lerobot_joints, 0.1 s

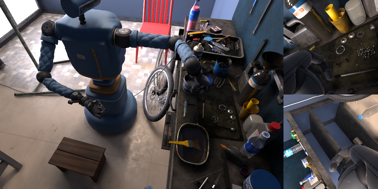R joints 56 10 -80 88 -51 -1 -107, 500 210 23, 2 85 53, 46 46 -76, 20, tips 17 21 108, 26 72 109, 6 44 75, -13 40 67. L joints 109 95 -81 83 57 -110 91, 359 742 126, 2 -13 -99, 39 -91 13, 11, tips 17 -28 107, 26 -65 109, 6 -44 75, -13 -40 67. Torso joints 214. Camera 1057 563 876, -63 -13 -76, -20 98 0
{"right_j1.pos": 56.5, "right_j2.pos": 10.2, "right_j3.pos": -80.0, "right_j4.pos": 87.6, "right_j5.pos": -50.5, "right_j6.pos": -1.1, "right_j7.pos": -106.8, "right_grip.pos": 21, "right_thumb_x.pos": 17.0, "right_thumb_y.pos": 21.0, "right_thumb_z.pos": 107.8, "right_index_x.pos": 26.2, "right_index_y.pos": 71.8, "right_index_z.pos": 108.9, "right_middle_x.pos": 5.6, "right_middle_y.pos": 44.0, "right_middle_z.pos": 74.8, "right_ring_x.pos": -13.1, "right_ring_y.pos": 39.9, "right_ring_z.pos": 66.6, "left_j1.pos": 108.5, "left_j2.pos": 94.9, "left_j3.pos": -81.0, "left_j4.pos": 83.0, "left_j5.pos": 57.0, "left_j6.pos": -109.7, "left_j7.pos": 91.2, "left_grip.pos": 11, "left_thumb_x.pos": 17.0, "left_thumb_y.pos": -27.6, "left_thumb_z.pos": 107.4, "left_index_x.pos": 25.6, "left_index_y.pos": -65.3, "left_index_z.pos": 109.1, "left_middle_x.pos": 5.6, "left_middle_y.pos": -43.9, "left_middle_z.pos": 74.9, "left_ring_x.pos": -13.1, "left_ring_y.pos": -40.4, "left_ring_z.pos": 66.5, "t1.pos": 213.9}

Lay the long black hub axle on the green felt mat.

{"right_j1.pos": 56.6, "right_j2.pos": 10.2, "right_j3.pos": -80.1, "right_j4.pos": 87.5, "right_j5.pos": -50.5, "right_j6.pos": -1.2, "right_j7.pos": -106.8, "right_grip.pos": 21, "right_thumb_x.pos": 17.0, "right_thumb_y.pos": 20.5, "right_thumb_z.pos": 107.7, "right_index_x.pos": 26.7, "right_index_y.pos": 71.8, "right_index_z.pos": 108.9, "right_middle_x.pos": 5.6, "right_middle_y.pos": 44.0, "right_middle_z.pos": 74.9, "right_ring_x.pos": -13.2, "right_ring_y.pos": 39.9, "right_ring_z.pos": 66.7, "left_j1.pos": 109.0, "left_j2.pos": 94.7, "left_j3.pos": -80.0, "left_j4.pos": 84.1, "left_j5.pos": 57.1, "left_j6.pos": -111.9, "left_j7.pos": 91.4, "left_grip.pos": 11, "left_thumb_x.pos": 17.0, "left_thumb_y.pos": -27.7, "left_thumb_z.pos": 107.4, "left_index_x.pos": 25.8, "left_index_y.pos": -65.9, "left_index_z.pos": 108.9, "left_middle_x.pos": 5.6, "left_middle_y.pos": -44.1, "left_middle_z.pos": 74.4, "left_ring_x.pos": -13.3, "left_ring_y.pos": -40.0, "left_ring_z.pos": 65.9, "t1.pos": 213.9}
